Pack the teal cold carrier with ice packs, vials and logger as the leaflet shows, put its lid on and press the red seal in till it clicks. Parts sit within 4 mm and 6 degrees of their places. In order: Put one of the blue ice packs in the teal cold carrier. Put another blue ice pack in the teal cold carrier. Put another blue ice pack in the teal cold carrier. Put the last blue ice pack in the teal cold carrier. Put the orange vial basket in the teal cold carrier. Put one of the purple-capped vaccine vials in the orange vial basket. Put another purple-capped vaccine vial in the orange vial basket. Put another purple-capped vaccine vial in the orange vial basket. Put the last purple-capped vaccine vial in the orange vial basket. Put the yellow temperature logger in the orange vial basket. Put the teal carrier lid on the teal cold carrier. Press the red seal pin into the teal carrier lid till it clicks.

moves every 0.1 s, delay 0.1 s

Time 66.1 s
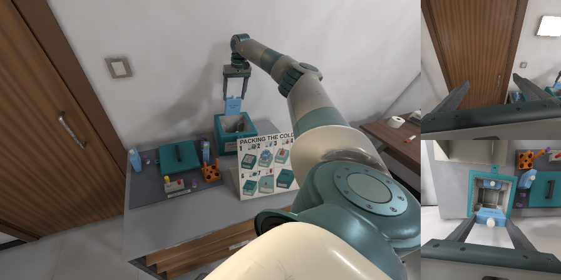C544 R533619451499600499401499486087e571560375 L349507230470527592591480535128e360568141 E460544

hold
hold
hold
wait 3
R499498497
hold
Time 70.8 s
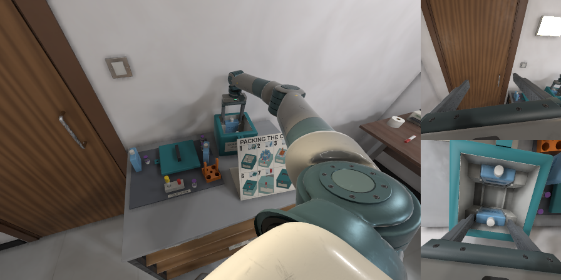C544 R534657452500600500401500485097e567577374 L349507230470527592591480535128e361568141 E460544

R487448492500504500500
R473449485500508500500
R457463478500513500500e496484503
R445479473500517500500
R438492470499519501500
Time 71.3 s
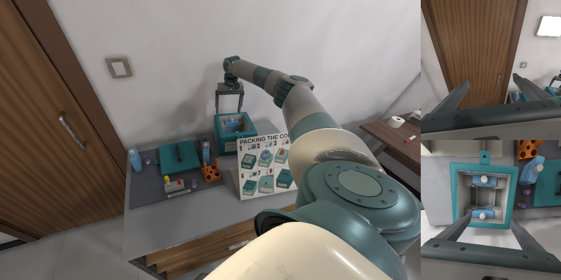C544 R524639448500600501400500495114e570569375 L349507230470527592591480535128e360568141 E460544

R436498469499519501500
R436501468499519501500
R436502467500519501500
R436503467500520501500
R436502468500520500500
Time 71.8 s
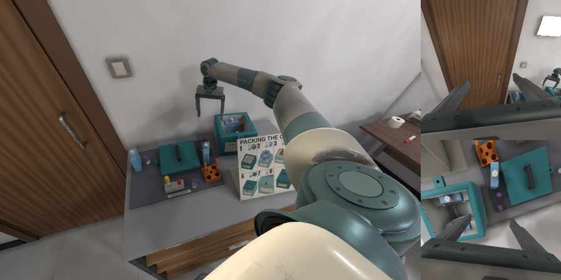C544 R498639436500600501402500522114e562570376 L349507230470527592591480535128e361568141 E460544

R435502468499520500500
R435502468499519500500
R435503468500519501500
R435503468500519501500
R436502468500520501500
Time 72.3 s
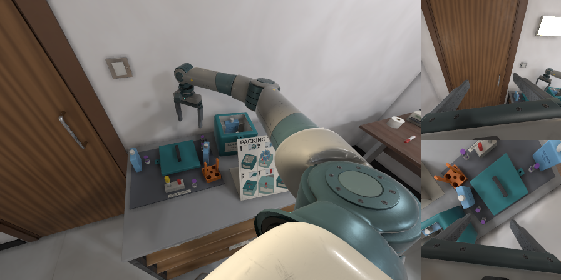C544 R472640423500600500412500548114e546572377 L349507230470527591591480535128e361568142 E460544

R436502468500520501500
R436502469500520500500
R436502468500519500500
R436502468500519500500
R436502468500519501500
